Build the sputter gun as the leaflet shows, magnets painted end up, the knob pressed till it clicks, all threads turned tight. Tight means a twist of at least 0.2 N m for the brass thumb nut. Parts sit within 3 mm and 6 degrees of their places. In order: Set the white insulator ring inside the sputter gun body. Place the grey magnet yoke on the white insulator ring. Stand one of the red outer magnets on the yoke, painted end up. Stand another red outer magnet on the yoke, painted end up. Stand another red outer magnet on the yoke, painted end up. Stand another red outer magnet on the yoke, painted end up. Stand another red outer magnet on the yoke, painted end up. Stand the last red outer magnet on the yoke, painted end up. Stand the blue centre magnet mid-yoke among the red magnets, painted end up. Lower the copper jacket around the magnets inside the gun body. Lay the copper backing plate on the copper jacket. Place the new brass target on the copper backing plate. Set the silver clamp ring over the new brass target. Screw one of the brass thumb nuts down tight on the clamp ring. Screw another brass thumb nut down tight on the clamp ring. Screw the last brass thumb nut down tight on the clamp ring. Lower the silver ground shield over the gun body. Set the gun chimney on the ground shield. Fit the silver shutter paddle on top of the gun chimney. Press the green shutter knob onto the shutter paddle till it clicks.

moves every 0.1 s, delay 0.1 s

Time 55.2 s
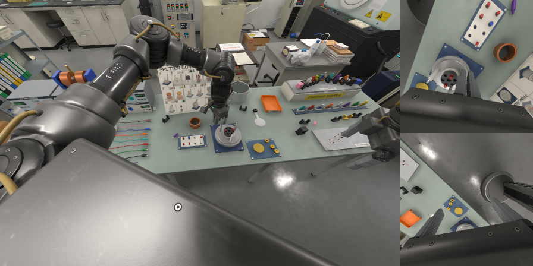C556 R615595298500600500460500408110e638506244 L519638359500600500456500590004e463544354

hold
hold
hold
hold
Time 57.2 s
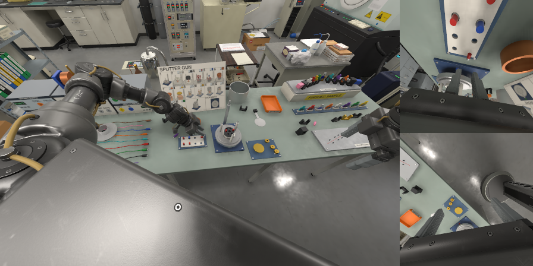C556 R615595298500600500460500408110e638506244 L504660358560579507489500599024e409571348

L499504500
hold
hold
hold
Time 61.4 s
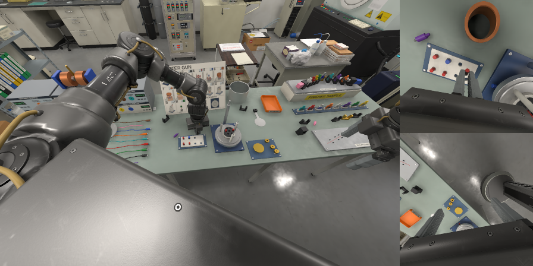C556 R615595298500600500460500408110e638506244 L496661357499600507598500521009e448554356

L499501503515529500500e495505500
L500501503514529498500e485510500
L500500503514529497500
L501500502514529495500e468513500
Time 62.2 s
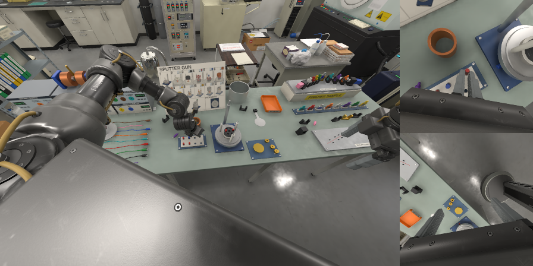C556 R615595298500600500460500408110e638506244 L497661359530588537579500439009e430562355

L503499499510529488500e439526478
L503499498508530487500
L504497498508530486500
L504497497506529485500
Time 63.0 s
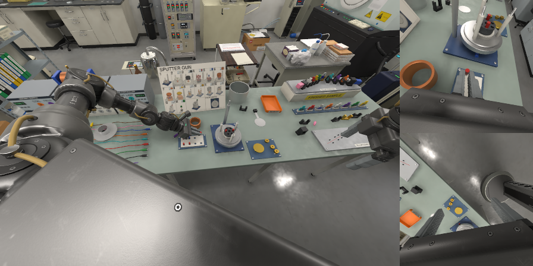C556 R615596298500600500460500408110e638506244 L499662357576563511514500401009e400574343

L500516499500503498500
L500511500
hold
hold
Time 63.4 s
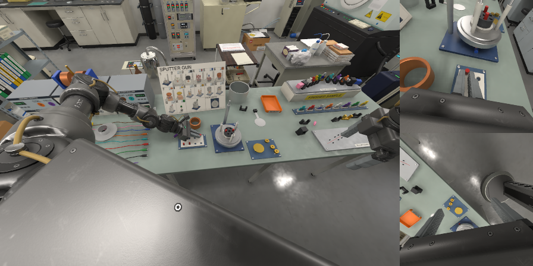C556 R615596298500600500460500408110e638506244 L499667357579561508510500400009e402578343

L500500499
hold
hold
L500501500
L500503500
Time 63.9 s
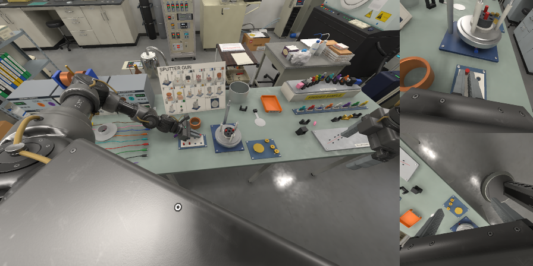C556 R615596298500600500460500408110e638506244 L499667357579561508510500400009e402578343

L500505500
L500505500
L500505500
L500503500
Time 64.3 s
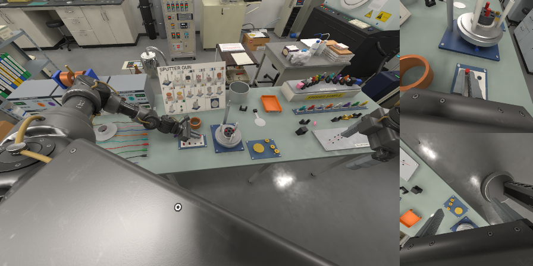C556 R615596298500600500460500408110e638506244 L499669357579561508510500400009e402579343

L500503500
L500502500
L500502500
hold
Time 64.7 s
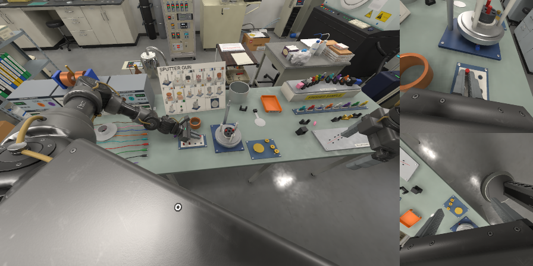C556 R615596298500600500460500408110e638506244 L499670357579561508510500400009e403580343

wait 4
L500500499500500500515
hold
hold
hold
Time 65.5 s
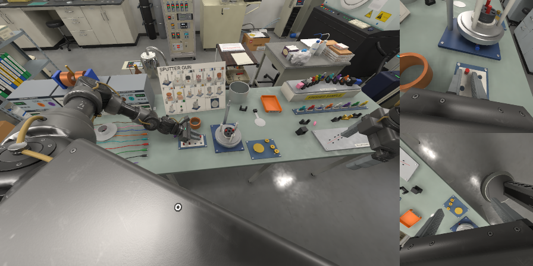C556 R615596298500600500460500408110e638506244 L499670357579561508510500400024e403581342

hold
hold
L500491500
L500483500500500501500
L501480501500501503500
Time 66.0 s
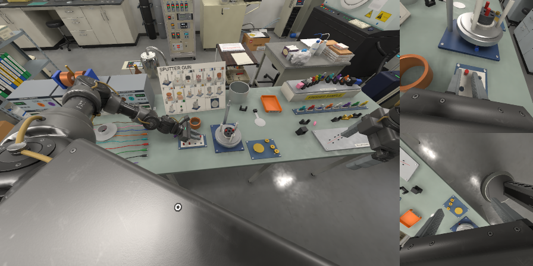C556 R615596298500600500460500408110e638506244 L499668357579561508510500400024e402580342

L503483500500502506500
L503489499499503512500
L501497499499504517500e518481513
L501500500499505519500
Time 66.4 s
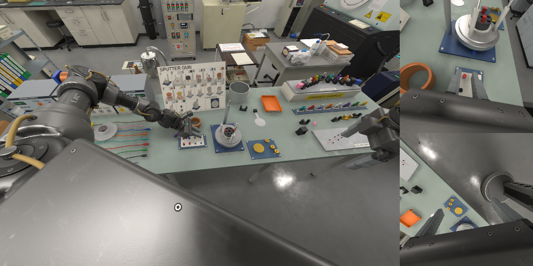C556 R615596298500600500460500408110e638506244 L500662357571571505507500400024e403572345

L500501499499506519500
L500500499500506520500
L499501500500505520500
L500501501501505520500
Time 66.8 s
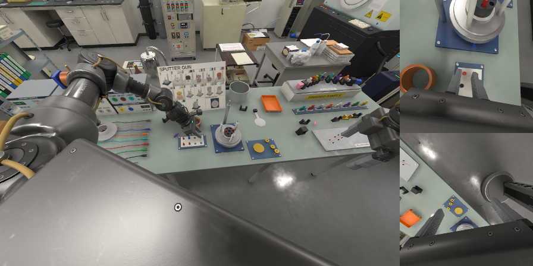C556 R615595298500600500460500408110e638506244 L500662356552586500500500400024e414564351

L501501500501505520500
L501501501502505520500
L501501501502505519500e544496504
L501500500502505518500
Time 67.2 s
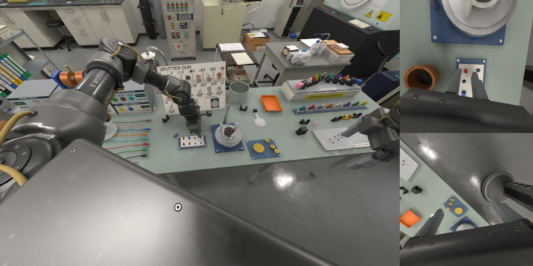C556 R615595298500600500460500408110e638506244 L499663357522598498491500400024e433557356

L500500500501504516500
L499500500502503512500
L500500500502502508500
L500500500501501504500
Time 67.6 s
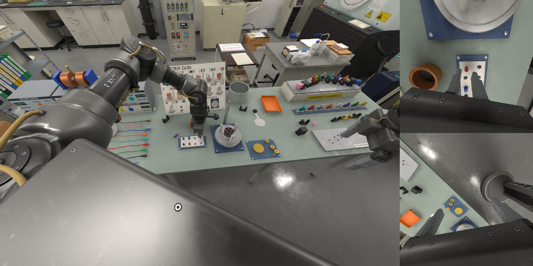C556 R615596298500600500460500408110e638506244 L499663357502600500486500401024e449556356

hold
hold
hold
hold
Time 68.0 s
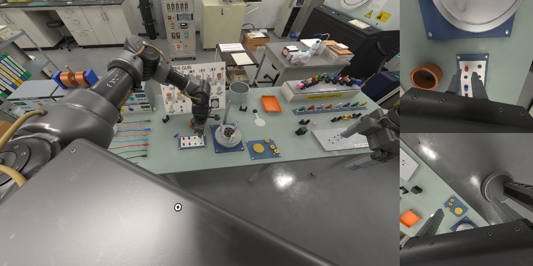C556 R615596298500600500460500408110e638506244 L500664357500600500486500401024e452556356

hold
hold
L501507500
L502514500
L501516500
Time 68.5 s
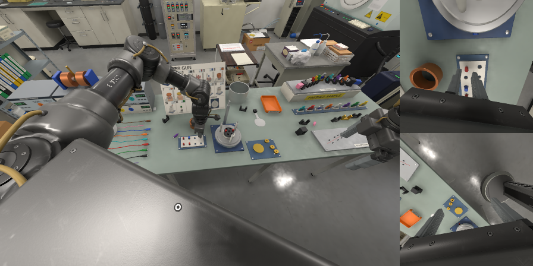C556 R615596298500600500460500408110e638506244 L500664357500600500486500401024e452557356

L500514500
L500509500
hold
hold
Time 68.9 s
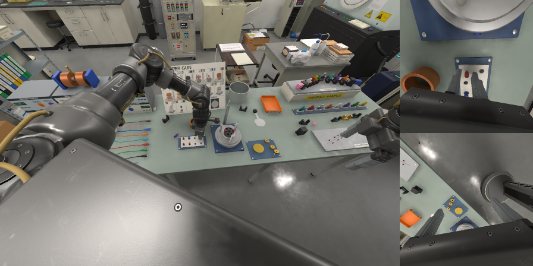C556 R615596298500600500460500408110e638506244 L500670357500600500486500401024e453561355

L500499499500501500484
hold
L500500500
hold
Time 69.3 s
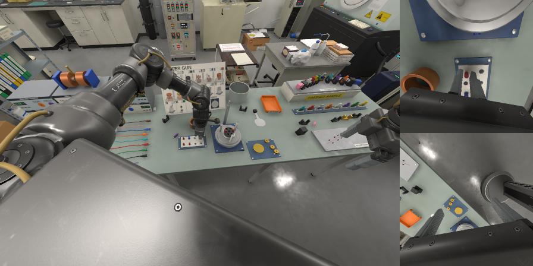C556 R615596298500600500460500408110e638506244 L500670357500600500485500401010e454561356

L500500500500499500497
hold
hold
hold
L500491500
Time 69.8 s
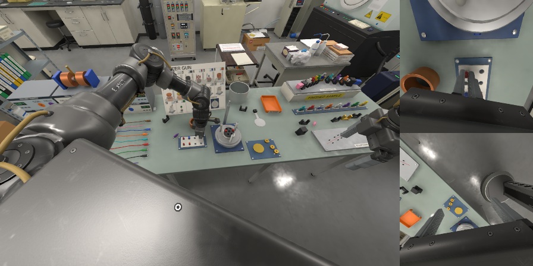C556 R615596298500600500460500408110e638506244 L500670357500600500486500401009e454561356

L501481500
L504470501
L509465500500499500500
L517465501500490500500
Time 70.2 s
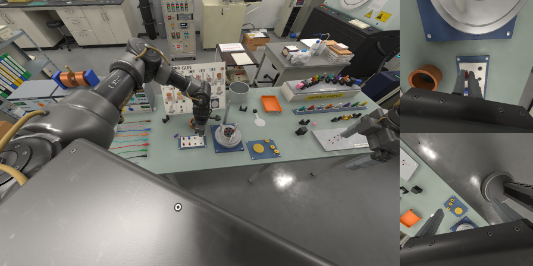C556 R615596298500600500460500408110e638506244 L501663357500600500486500401009e453556356

L526467501499480500500
L534467503499475500500
L539465503500474500500
L541464503500472501500
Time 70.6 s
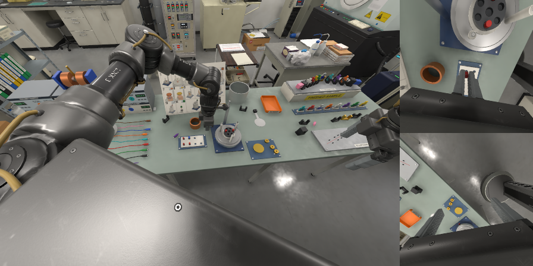C556 R615596298500600500460500408110e638506244 L511649358500600499509499400009e458549355

L540467502500472501500
L541476502500475500500
L540488503501480500500
L530504503501486500500
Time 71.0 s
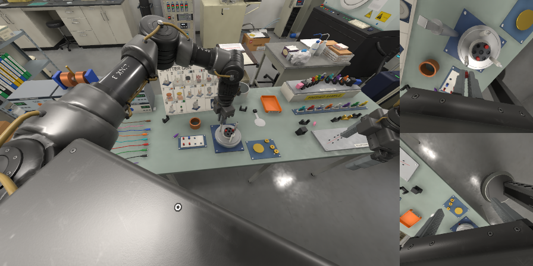C556 R615596298500600500460500408110e638506244 L528635360500600499547500412009e472543352

L518516501500492500500
L507523501
L501524501
L498523500
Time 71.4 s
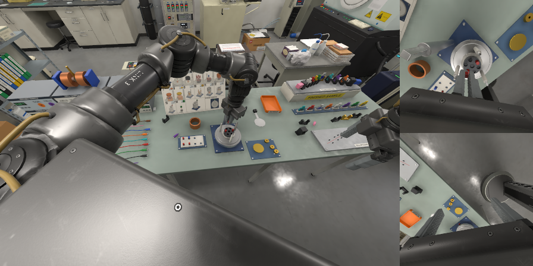C556 R615596298500600500460500408110e637506244 L537640360499600499559500419009e482548348

L499519499
L500511500
hold
L500500500
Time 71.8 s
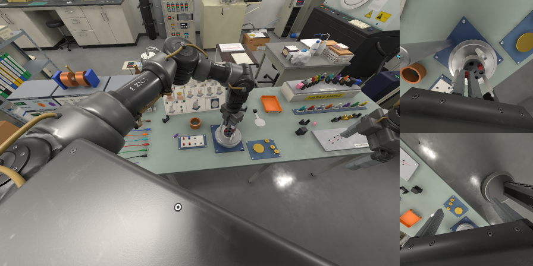C556 R615596298500600500460500408110e638506244 L537648360499600499559500419009e483554348

hold
hold
hold
hold
hold
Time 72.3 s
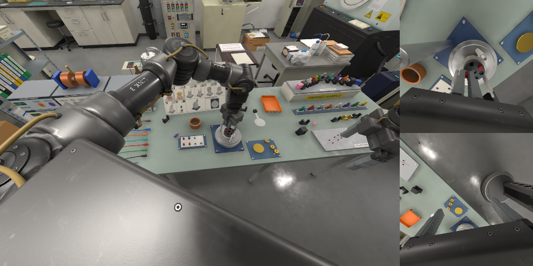C556 R615596298500600500460500408110e638506244 L537648360499600500558500419009e483554348

L499502500
L499504500
L499505500
L499505500
L499505500
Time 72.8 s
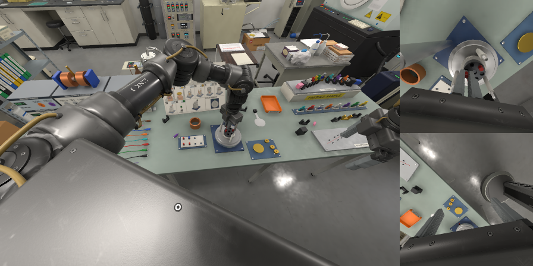C556 R615596298500600500460500408110e638506244 L537649360499600500558500419009e483555348

L500504500
L500504500
L499505500
L499504500
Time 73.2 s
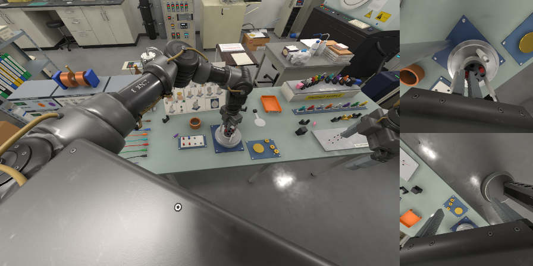C556 R615596298500600500460500408110e638506244 L537651360500600500558500419009e483556348

L499503500
hold
hold
hold
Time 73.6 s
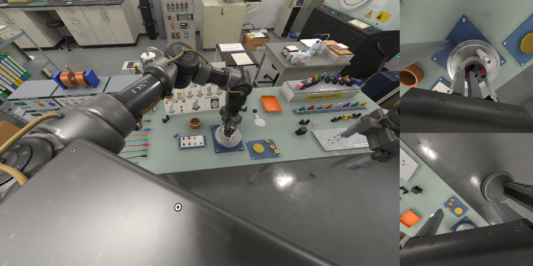C556 R615596298500600500460500408110e638506244 L537652360500600500558500419009e483557348

hold
hold
L500501500500500500506
hold
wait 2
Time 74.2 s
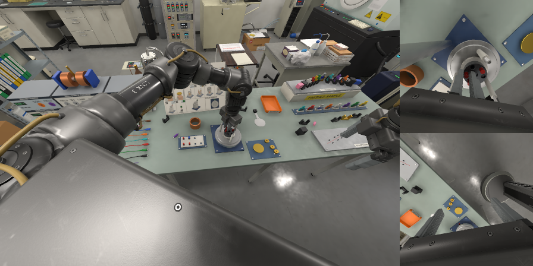C556 R615596298500600500460500408110e638506244 L537653360500600500558500419015e484557347

hold
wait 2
L499490500
L499480500
L500470500
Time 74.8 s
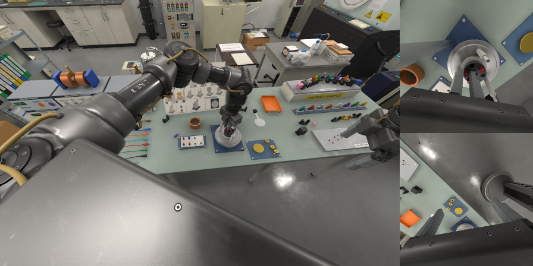C556 R615596298500600500460500408110e638506244 L537650360500600500558500419015e483556347

L499466499e496474501
L493465498
L484471495500500500510
L468485492e469478510
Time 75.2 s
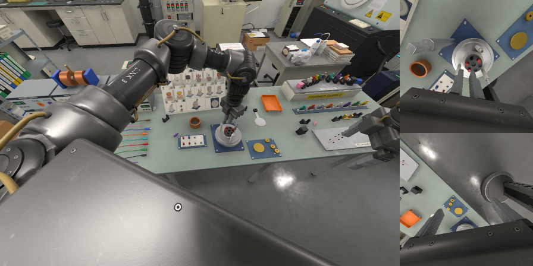C556 R615595298500600500460500408110e637505244 L535635360500600500558500419015e480545349

L454502489e458487513
L449517487
L451527487499499500500
L454531488
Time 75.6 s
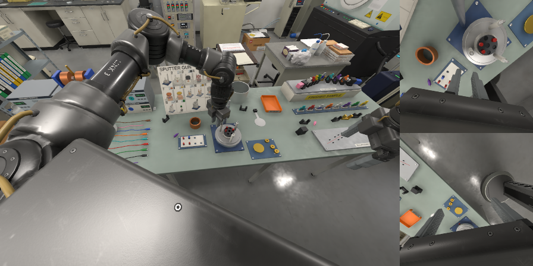C556 R615595298500600500460500408110e638506244 L519636356500600500559500419025e464541354

L455532488
L455533488e461526505
L456532488
L458530489
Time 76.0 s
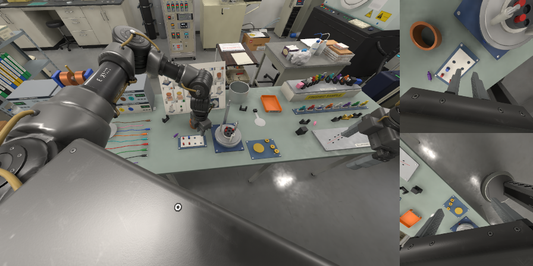C556 R615595298500600500460500408110e637506244 L500650350500600500559500419025e447550356

L462528490501499500500
L474524493
L488519497500500500500
L496511499
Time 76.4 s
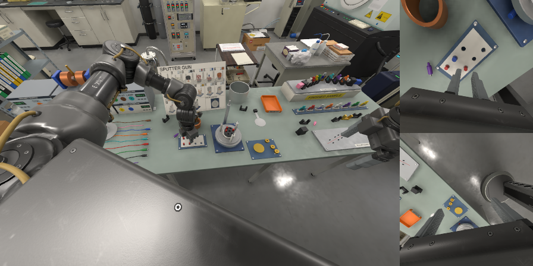C556 R615595298500600500460500408110e638506244 L485663346500600500560500420025e435559356

hold
hold
hold
hold
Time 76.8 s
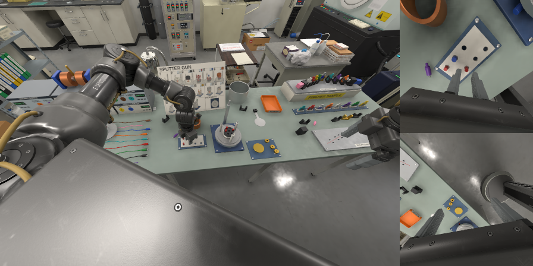C556 R615596298500600500460500408110e638506244 L484665346500600500560500420025e434561356

hold
hold
L501507500
L501514501
L500517501
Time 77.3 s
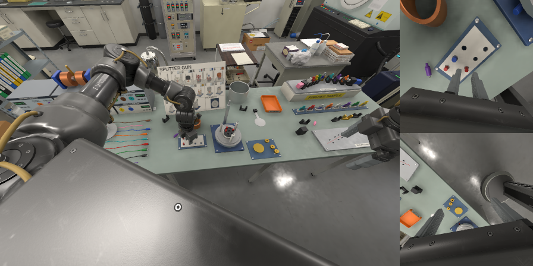C556 R615595298500600500460500408110e638506244 L484665346500600500560500420025e434562356

L500514500
L500509499
hold
L500500500
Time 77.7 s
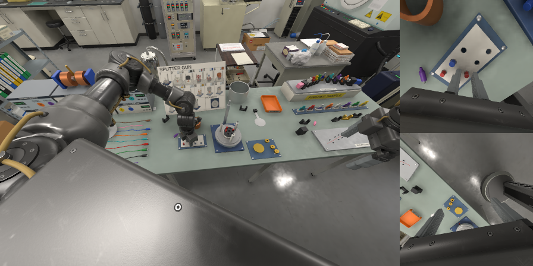C556 R615595298500600500460500408110e638506244 L484671346500600500560500420025e435566355

L500499500500500500483
hold
hold
hold
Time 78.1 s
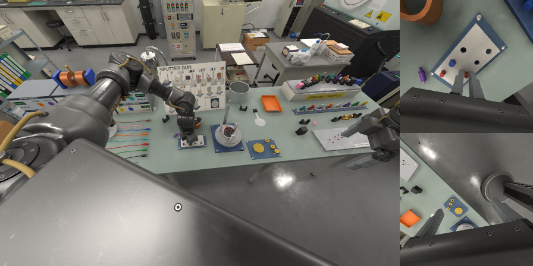C556 R615595298500600500460500408110e638506244 L484671346500600500559500420009e435566355

L500500500
hold
L500500500500500500497
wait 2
L500492500
L500482500
L503472500
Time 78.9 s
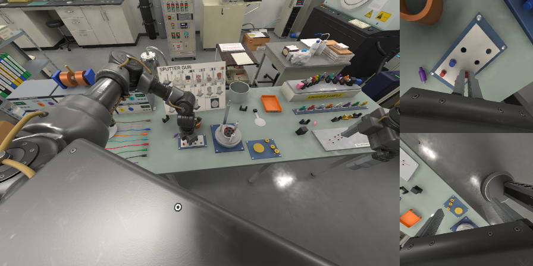C556 R615595298500600500460500408110e638506244 L484670346500600500560500420009e435565355

L507467500e504473503
L517468501e514474503
L528472502
L539476503
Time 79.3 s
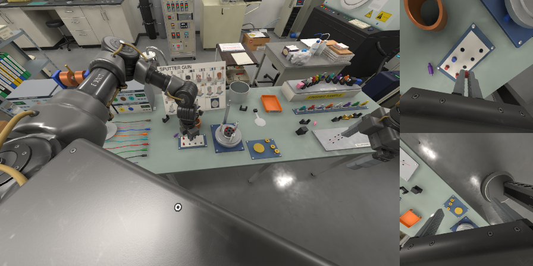C556 R615595298500600500460500408110e638506244 L486659346500600500560500420009e437555356

L546478505
L549479504
L549479504
L549478504
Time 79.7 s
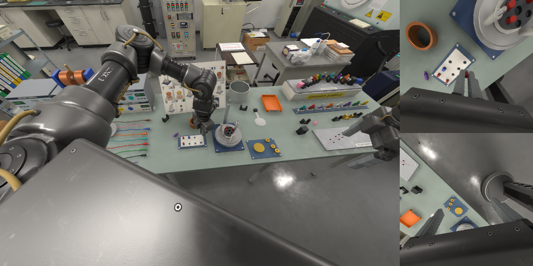C556 R615594298500600500460500408110e637505243 L505647348500600500560500420009e453549356

L548480504500499500500
L549483504
L548488504
L543496504
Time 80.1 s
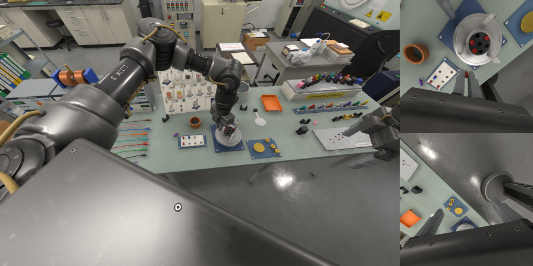C556 R615594298500600500460500408110e637505243 L524639350500600500560500420009e471545352

L535503503
L524512502
L514517502501500499500
L506519501
